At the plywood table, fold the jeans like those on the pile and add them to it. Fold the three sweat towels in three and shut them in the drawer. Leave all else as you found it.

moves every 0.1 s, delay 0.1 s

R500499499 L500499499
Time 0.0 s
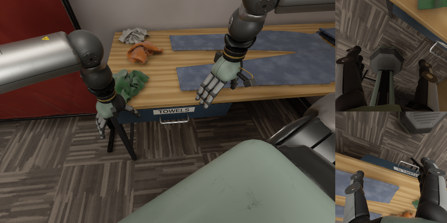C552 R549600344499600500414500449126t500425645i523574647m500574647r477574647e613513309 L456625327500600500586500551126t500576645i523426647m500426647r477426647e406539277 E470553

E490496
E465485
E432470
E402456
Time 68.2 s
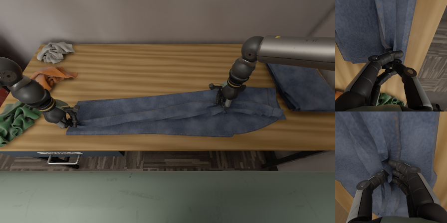C560 R571659350500600500501500600003t500488645i523502647m500508647r477503646e617551304 L395654319500600500500500400000t500495642i523516638m500482652r477515638e362551262 E500560

hold
R501500499
hold
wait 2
R501497498
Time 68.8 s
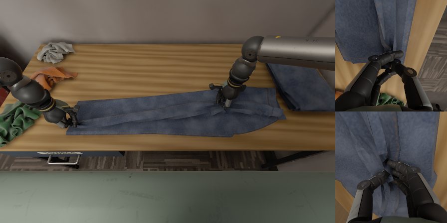C560 R571659350500600500501500600002t500489644i523501646m500508646r477501645e617551303 L395654319500600500500500400000t500494641i523516638m500482652r477515638e362551262 E500560

R501494498500500499500
R501490498
R500486497
R501485495500499500500
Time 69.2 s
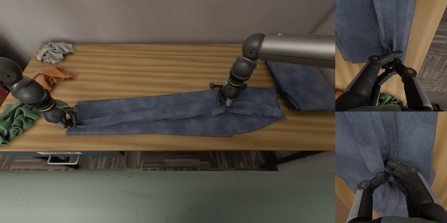C560 R571656350500600500501500600002t500490644i523500645m500509647r477500645e618550303 L395654319500600500500500400000t500495642i523516638m500482652r477515638e362551262 E500560

R501486493501499500500
R501488492505500500500
R501489490510500500500
R500489489513500500500
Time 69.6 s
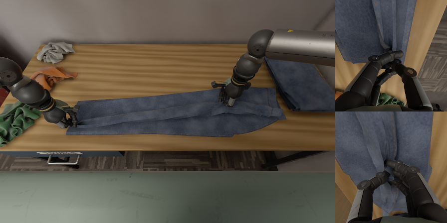C560 R572650347501600505500495600002t500490644i523500645m500509647r477499644e621547300 L395654319500600500500500400000t500494642i523516638m500482652r477515638e362551261 E500560

R500490488513500500500
R501492488511500500500
R500493490509500500500
R500495493507500500500
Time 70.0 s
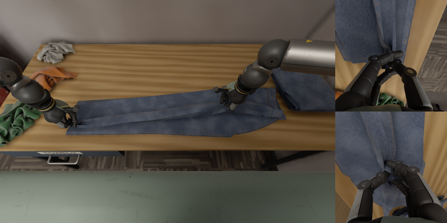C560 R571646343501597524500476597001t500490644i523499645m500509647r477499644e629547292 L395654319500600500500500400000t500495642i523516638m500482652r477515638e361551262 E500560

R500496495505500500500
R500498496
hold
hold
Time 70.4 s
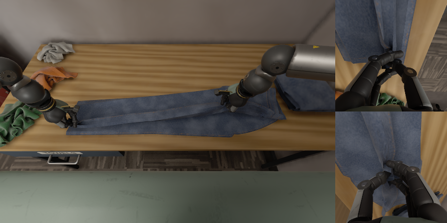C560 R571645341501596529500471596001t500490644i523498645m500510647r477499644e632548289 L395654319500600500500500400000t500494642i523516638m500482652r477515638e362551262 E500560

hold
R501499496 L500499498501500500500
R501500492 L500498496503500500500
R501501488499499501500 L500498495505500500500
R502501484498500501500 L499498493506500500500
R502501483498500500500 L499498493507500500500
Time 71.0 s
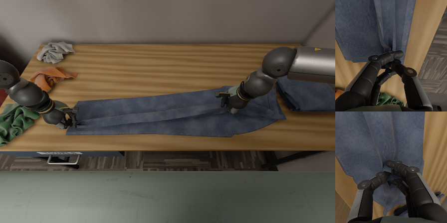C560 R571645338500596529500471596001t500491644i523498645m500510647r477499644e633548287 L395653318500600504500504400000t500494641i523516638m500481652r477515638e360551258 E500560

R501502484e502499496 L500498494507500500500
R502503485498500500500e502499497 L500499493507500500500
R502503485e503501495 L500499493507500500500
R501504484498500501500e503502496 L500500493506500500500
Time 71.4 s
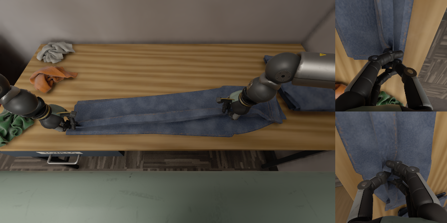C560 R572646332500597526500474597001t500491644i523498644m500510647r477499644e634548285 L395653316500599515500515401000t500495641i523516638m500482652r477515638e358553248 E500560

R501506484497500501500 L500500494505500500500
R502507486496500500500 L500501495504500500500
R502508486496500500500t500514493 L500502495504500500500
R501509487496500500500 L500503495504500500500
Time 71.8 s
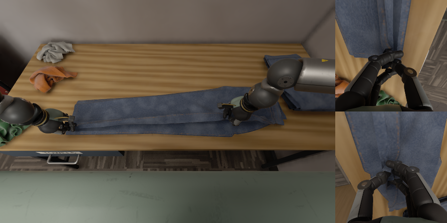C560 R572648326499598522500478598001t500491644i523498644m500510647r477499644e635548284 L395653314500598522500522402000t500494641i523516638m500482652r477515638e358554240 E500560

R501508488497500500500 L500502494504500500500
R501508489497500500500 L500502494503500500500
R501507490497500500500 L500502496503500500500
R501505493 L501501497
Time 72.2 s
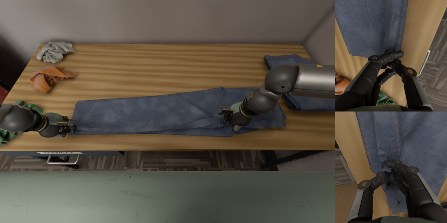C560 R573653321500598517500483598001t500491644i523498644m500510647r477499644e636550284 L395654312500596527500527404000t500494641i523516638m500482652r477515638e358555235 E500560

R501503495499500500500 L501501497502500500500
L500500498
R500500498
hold
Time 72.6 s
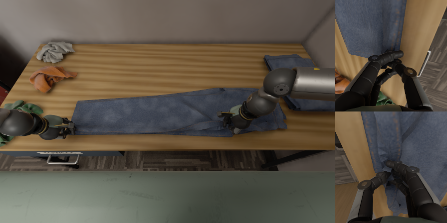C560 R573654319500599515500485599001t500491644i523498644m500510647r477499644e636551284 L395655311500595530500530405000t500494641i523516638m500482652r477515638e358556232 E500560

hold
hold
hold
hold
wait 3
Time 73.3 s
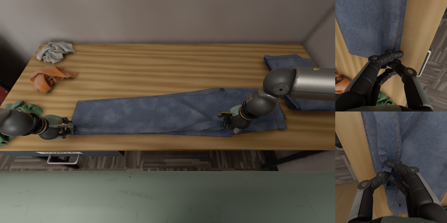C560 R573654319500599515500485599001t500491644i523498644m500510647r477499644e635551284 L394655311500595530500530405000t500494641i523516638m500481652r477515638e358556232 E500560

R500499498499500500500 L501499499498500500500t500481485
R500499498498500500500t500505497i500505501m500497498r500505501 L501499500497500500500t500489490i500490504m500527488r500491503
R500500499496500500500t500486500i500524503m500514500r500523503 L500499501496500500500t500514502i500474508m500505494r500475507
R500500499495500500500t500471501i500537502m500520500r500530502 L500499500494500500500t500537506i500455509m500489495r500456508
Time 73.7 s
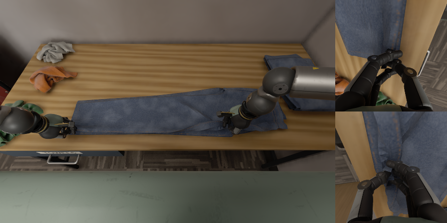C560 R573654318500599513500487599002t500491644i523500645m500511647r477502645e635551284 L395655311500596527500527404000t500494641i523512640m500482652r477511640e358555234 E500560

R499500499496500500500t500469501m500526500r500532501 L501498501494500500500t500543505i500462505m500485495
R499500499496500500500t500478501i500522500r500522500 L500498501494500500500t500539504i500485502m500495498r500485502
R499500498495500500500 L500498501494500500500t500532502i500521496m500522496r500521496
R498500499495500500500 L501498501494500500500t500532498i500504501m500504501r500504501
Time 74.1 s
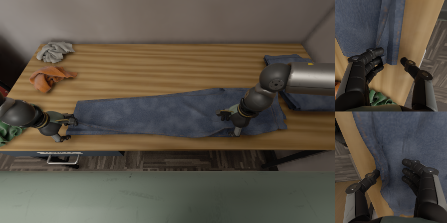C560 R572655318500600506500494600055t500463645i523535647m500536647r477535647e633551287 L395655312500598518500518402045t500536647i523477647m500473647r477476647e358554241 E500560

R499500498495500500500 L500497501494499500500t500513497i500486500m500490500r500486500
R499500498495500500500 L500496501495500500500t500501497
R498500498495500500500 L501495501496500500500t500491498
R499500498495500500500 L500494502497500500500t500489499
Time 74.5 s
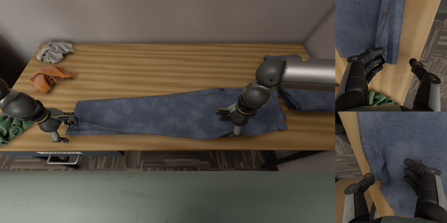C560 R571655317500600498500502600060t500460645i523538647m500538647r477538647e631551289 L395653312500600510500510400064t500552646i523471647m500470647r477471647e358553248 E500560

R499500498494500500500 L500494502497500500500t500488500m500498500
R498500498494500500500 L500493502497500501500t500488500
R498500499494500500500e492497510 L500492502t500491499i500506499m500506499r500507499
R499500498494500500500 L500492503498500500500t500479495i500515497m500515497r500515497
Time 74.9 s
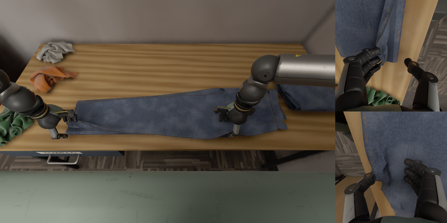C560 R570655316500599489500511599060t500460645i523538647m500538647r477538647e629551293 L394651313500600505500505400054t500539645i523468647m500467647r477467647e359552251 E500560

R499500498494500500500 L499492503497500500500t500499500i500499500m500499500r500499500
R498500498494500500500 L500492503497500500500t500497500i500500501m500501500r500500501
R499500499494500500500 L500493502498500500500t500506502i500491502m500491502r500491502
R499500499495500500500 L500495501498500500500m500495501
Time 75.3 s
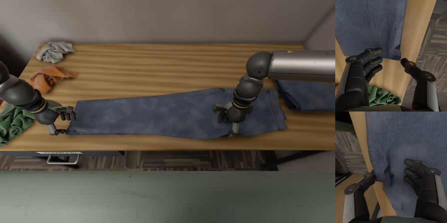C560 R569655316500598480500520598060t500460645i523538647m500538647r477538647e625550296 L394648315500600501500501400042t500532644i523472646m500472646r477472646e360551254 E500560

R499500498497500500500 L500496501r500496500
R500500498498500500500 L500496501i500498500m500498500
hold
hold
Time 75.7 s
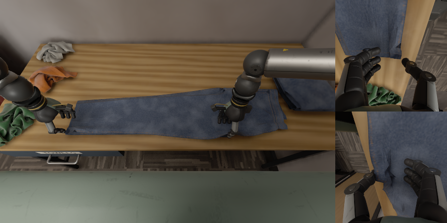C560 R569656315500597475500525597060t500460645i523538647m500538647r477538647e623550298 L394646316500600500500500400049t500534645i523468647m500468647r477467647e360551256 E500560

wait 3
R500500496 L501499499
R500500492
R501500488
R501500485
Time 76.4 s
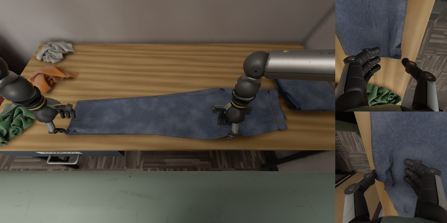C560 R569656313500597475500525597060t500460645i523538647m500538647r477538647e624551298 L394646316500600500500500400050t500535645i523467647m500467647r477467647e360551256 E500560

R500500484500501499500
R500500484
R501500484500500500500
R501500484
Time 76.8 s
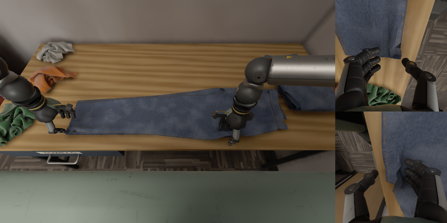C560 R569656307500597475501525597061t500460645i523538647m500538647r477538647e626551296 L394646316500600500500500400050t500535645i523467647m500467647r477467647e360551256 E500560

R500500485
R500500485e502498498
R500500484
R500500485
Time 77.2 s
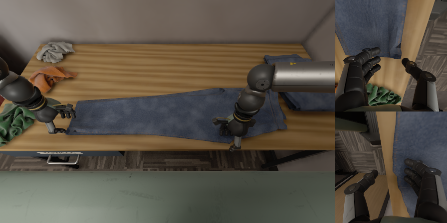C560 R569657300500597475501525597061t500460645i523538647m500538647r477538647e628552293 L394647316500600500500500400050t500535645i523467647m500467647r477467647e360551256 E500560

R501501484
R501500484
R500500486
R500500488
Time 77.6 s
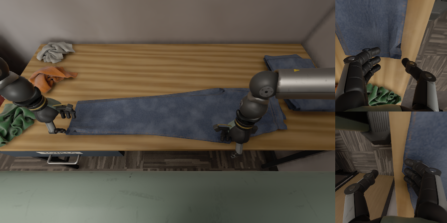C560 R569657294500597475501525597061t500460645i523538647m500538647r477538647e630553291 L394647316500600500500500400050t500535645i523467647m500467647r477467647e360551256 E500560

R500500491
R500500494
R501500497
hold
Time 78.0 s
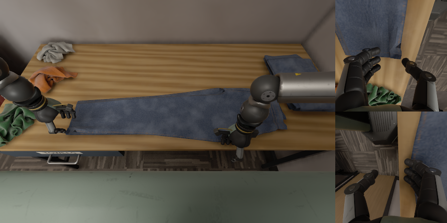C560 R569657291500597475501525597061t500460645i523538647m500538647r477538647e631554290 L394647316500600500500500400050t500535645i523467647m500467647r477467647e360551256 E500560

hold
R500499499
Rt500502500i500498500m500498500r500498500 Lt500498500i500502500m500502500r500502500
R502497501t500505500i500495500m500495500r500495500 L500499500500503500500t500495500i500506500m500505500r500505500
R504494503501500500500t500509500i500491500m500491500r500491500 L500499502500507500500m500505500r500505500
R505491505t500511500i500494500m500490500r500494500 L501498503500511500500t500499500i500501500m500501500r500501500
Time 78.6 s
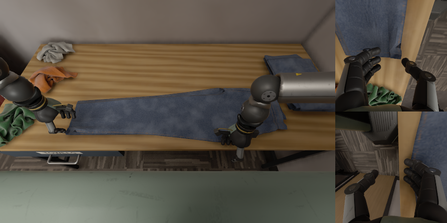C560 R569657291500597475501525597058t500461645i523537647m500537647r477536647e631553290 L394647316500600500498500400047t500533645i523469647m500469647r477469647e360551256 E500560

R507489506502500500500t500505499i500497499m500498499r500498499 L501497504500514500500t500490498i500505499m500505499r500505499
R508489507t500501500i500498500m500499500r500499500 L501498505500515500500t500498500i500502500m500502500r500502500
R507489508502500501500t500502500i500496500m500497500r500496500 L501498505500515500500t500494498i500504499m500504499r500504499
R508489509t500506499i500497500m500497500r500498500 L500498505500515501500t500501500i500499500m500501500r500500501
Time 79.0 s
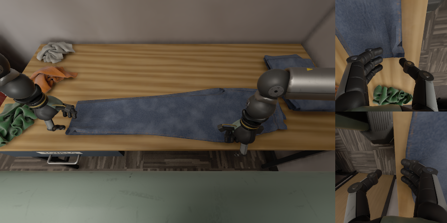C560 R572652294500597477501523597044t500469645i523531647m500530646r477531646e633551287 L394646318501600500479500402036t500527644i523474647m500473646r477473646e360550258 E500560

R509490509501499500500t500512497i500495499m500494499r500495499 L501498505500515501500i500499500m500499500r500500501
R511492511502499500500t500501500i500498500m500498500r500498500 L501499505500515500500t500502501m500499500r500499500
R513493514503500500500t500503500i500497500m500498500r500497500 L501499505500515500500e503495507
R516495518t500496501i500500501m500501500r500500501e505494494 L501499504500515500500
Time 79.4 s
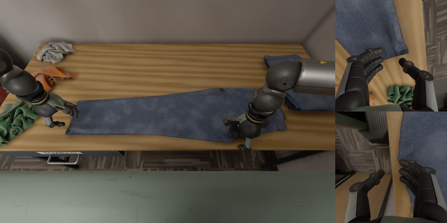C560 R576648299500598480500520598032t500476644i523526646m500526646r477527646e636549283 L394646321500600500457500410036t500527644i523474646m500474646r477474647e361550261 E500560

R519497521502500500500t500497501m500501500e503495495 L501498504500515500500
R520499522503500500500i500501500e502497495 L501499504500515500500
R521500523503500500500 L501500504500515500500
R522500524503500500500 L501500503500515500500
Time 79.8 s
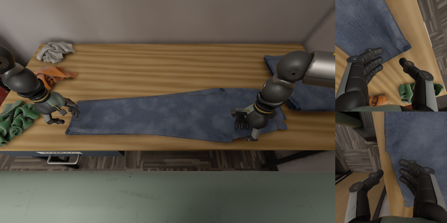C560 R583647308499599483500517599036t500473645i523526647m500526646r477527647e638547280 L394646323500600499437499422037t500528645i523474646m500473646r477473646e362548263 E500560

R522500524503500500500 L501499503501515500500
R521500523504500499500 L501499504501515500500
R521500523504500499500 L501500504500514500500
R521500524503500500500 L501500504500514500500
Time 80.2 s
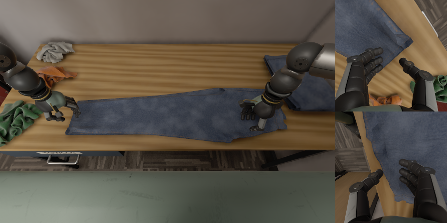C560 R593647319500599488500512599037t500472645i523526647m500527646r477527647e639547278 L395646325500600500421500439037t500528645i523474646m500473646r477473646e362548265 E500560

R521500524503500500500 L501500504500515500500
R521500524503500500500 L501500504500515500500
R521500523503500500500 L501499504500515500500
R521500523503500500500e498497505 L501499504500515500500
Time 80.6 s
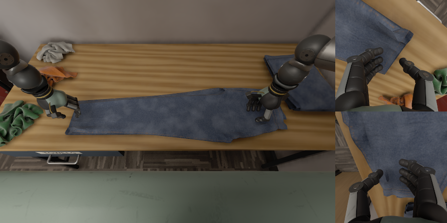C560 R602647330499600492500508600037t500472645i523526647m500527646r477527647e638547278 L395646327500600500409500459037t500528645i523474646m500473646r477473646e363548267 E500560

R521500523503500500500e496496507 L501500503500515500500
R521499524504500499500 L501500504500515500500
R521499523504500499500 L501500504500514500500
R518499520503500500500 L501499504501512500500
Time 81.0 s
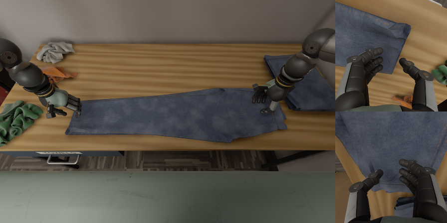C560 R612648341500600496500504600037t500472645i523526647m500527646r477527647e637546281 L395646329500600499402500481037t500528645i523474647m500473646r477473646e364547269 E500560

R516500517502500500500 L501500502501511500500
R512500513 L500499502500509500500
R508500508502500500500 L500499501500506500500
R504499504
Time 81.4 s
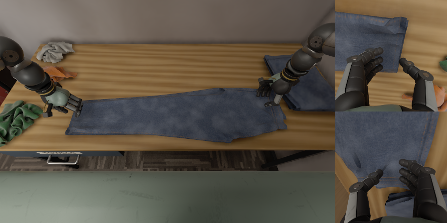C560 R619648349500600499500501600037t500472645i523526647m500527646r477527647e635546283 L396646331500600500400500498037t500528645i523474646m500473646r477473646e365547271 E500560

hold
hold
hold
hold
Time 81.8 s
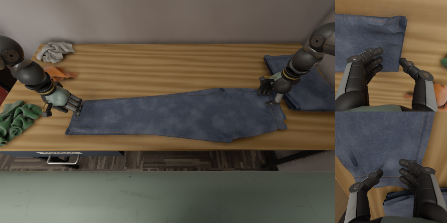C560 R620648350499600500500500600037t500472645i523526647m500527646r477527647e635546283 L396646331500600500400500500037t500528645i523474646m500473646r477473646e365547271 E500560

hold
L500500499
R499499499 L499500499
Le502497503
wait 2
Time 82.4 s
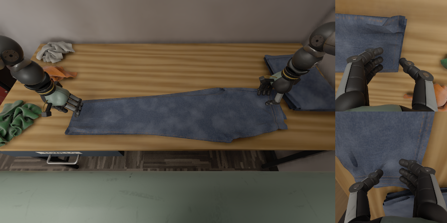C560 R620647350500600500500500600037t500472645i523526647m500527646r477527647e635546283 L395646331500600500400500500037t500528645i523474646m500473646r477473646e365546271 E500560

hold
R500502499
R499506499
R499509499e496500506
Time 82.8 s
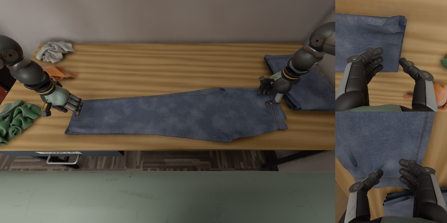C560 R620648350499600500500500600037t500472645i523526647m500527646r477527647e635546283 L395646331500600500400500500037t500528645i523474646m500473646r477473646e365546271 E500560

R499511499
R499512499500500499500
R499513498
R499510499
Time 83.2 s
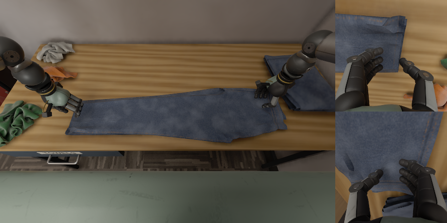C560 R619654350500600500500500600037t500472645i523526647m500527646r477527647e634548285 L395647331500600500400500500037t500528645i523474646m500473646r477473646e365546271 E500560

R499509499
R499506499
R499504499
R500502499
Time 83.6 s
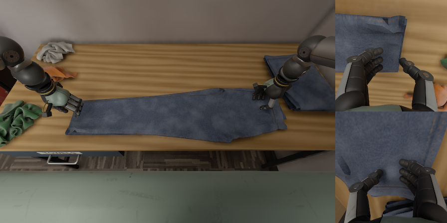C560 R619658350500600500500500600037t500472645i523526647m500527646r477527647e633550286 L395647331500600500400500500037t500528645i523474646m500473646r477473646e365546271 E500560

hold
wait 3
R500500499
hold
hold
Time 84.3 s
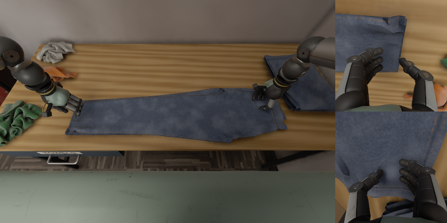C560 R619658350500600500500500600037t500472645i523526647m500527646r477527647e633550286 L395647331500600500400500500037t500528645i523474646m500473646r477473646e365546271 E500560

R500500499
hold
hold
R500500499
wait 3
Rt500504500i500496500m500498501r500496500
Rt500505500i500495500m500496501r500494500
R500500499t500505500i500495500
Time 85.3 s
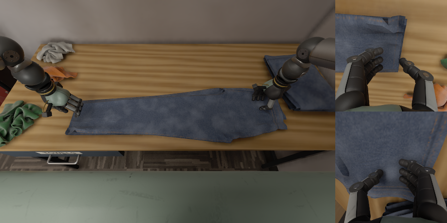C560 R619659350500600500500500600035t500473645i523525647m500526647r477526647e633551286 L395647331500600500400500500037t500528645i523474646m500473646r477473646e365546271 E500560

Rt500505500i500495500m500494500r500494500
Rt500505500i500495500m500494500r500494500
R500500499t500505500i500494500m500494500r500494500
Rt500505500i500494500m500494500r500494500
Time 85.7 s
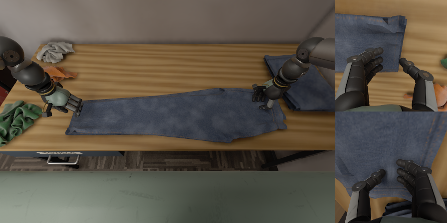C560 R619659350500600500500500600024t500479645i523520647m500520647r477519647e633551286 L395647331500600500400500500037t500528645i523474646m500473646r477473646e365546271 E500560

Rt500505500i500494500m500494500r500493500
Rt500506500i500494500m500494500r500493500
R500501498i500494499m500494499r500493499
Rt500506500i500494499m500493499r500493499
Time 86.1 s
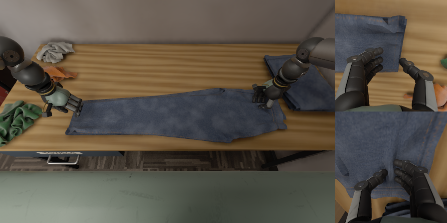C560 R619659350500600500500500600013t500484645i523514647m500514647r477513648e633551286 L395647331500600500400500500037t500528645i523474646m500473646r477473646e365546271 E500560

R500500499t500506499i500494499m500493499r500493499
Rt500507499r500494499
R500500499t500507500i500494500m500494500r500494500
Rt500502500i500494500m500494500r500495500
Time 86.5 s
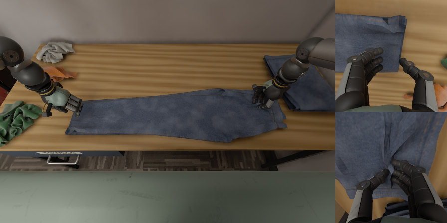C560 R619659350500600500500500600004t500487646i523510647m500509647r477506647e633551287 L395647331500600500400500500037t500528645i523474646m500473646r477473646e365546271 E500560

Rt500501499i500494499m500493499r500495500
Ri500492499m500492499
Rt500505498i500497498m500496498r500499499
Rt500511496i500495497m500494497r500497498
R500500498t500518493i500492496m500491495r500494497
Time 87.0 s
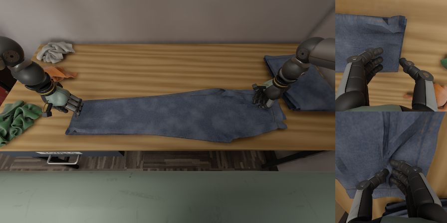C560 R619659350500600500500500600003t500486646i523507648m500507648r477502647e633551286 L395647331500600500400500500037t500528645i523474646m500473646r477473646e365546271 E500560

Rt500521490i500490495m500488494r500492496
hold
hold
Rt500516492i500497499
hold
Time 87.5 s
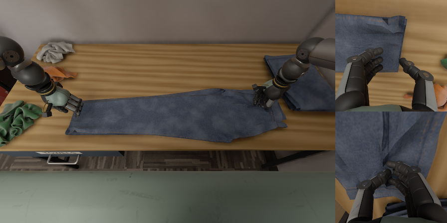C560 R619659350500600500500500600000t500492644i523498644m500509648r477497644e633551286 L395647331500600500400500500037t500528645i523474646m500473646r477473646e365546271 E500560

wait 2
R501498500
R501496502
R502495505500501500500
R502494508
R502495509
